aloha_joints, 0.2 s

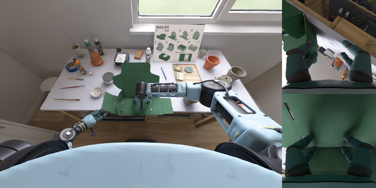R joints 64 16 -100 91 51 -73 -7, 427 2 771, 21 0 -98, -2 100 0, 70, tips 18 -44 131, 19 43 130, -19 41 131, -19 -41 131. L joints -50 4 20 126 -112 43 67, 326 267 798, 75 -35 -56, -4 82 -57, 65, tips 19 40 131, 19 -41 131, -19 -40 131, -19 40 131. Torso joints 711. Base. Head 1 59. Camera 116 2 1395, 51 1 -86, 1 -100 0
[-0.870, 0.063, 0.355, 2.207, -1.946, 0.750, 1.168, 0.58, 0.019, 0.040, 0.131, 0.019, -0.041, 0.131, -0.019, -0.040, 0.131, -0.019, 0.040, 0.131, 1.119, 0.272, -1.741, 1.591, 0.893, -1.278, -0.116, 0.63, 0.018, -0.044, 0.131, 0.019, 0.043, 0.130, -0.019, 0.041, 0.131, -0.019, -0.041, 0.131, 0.711, 0.000, 0.000, 0.000, 0.013, 1.038]

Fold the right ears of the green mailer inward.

[-0.788, 0.187, 0.372, 2.227, -1.878, 0.976, 1.411, 0.58, 0.019, 0.041, 0.131, 0.019, -0.042, 0.131, -0.019, -0.041, 0.131, -0.019, 0.041, 0.131, 1.104, 0.269, -1.756, 1.577, 0.869, -1.256, -0.109, 0.61, 0.019, -0.042, 0.131, 0.019, 0.042, 0.131, -0.019, 0.041, 0.131, -0.019, -0.042, 0.131, 0.710, 0.000, 0.000, 0.000, 0.013, 1.038]
